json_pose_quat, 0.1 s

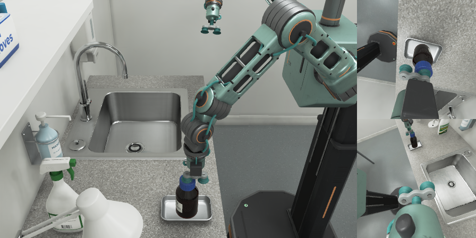R 443 -142 380, 11 70 -71, 99 -13 2, 40. L 524 435 149, -1 0 -100, 100 -4 -1, 0. Camera 584 1135 861, -1 -82 -58, -100 1 1
{"right": {"position": [0.443, -0.142, 0.380], "rotation": [0.244, -0.692, -0.612, -0.294], "gripper": 0.040}, "left": {"position": [0.524, 0.435, 0.149], "rotation": [0.003, -0.721, -0.693, 0.004], "gripper": 0.000}}

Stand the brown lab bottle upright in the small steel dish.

{"right": {"position": [0.442, -0.143, 0.380]}, "left": {"position": [0.524, 0.435, 0.144], "rotation": [0.012, -0.721, -0.692, 0.013]}}
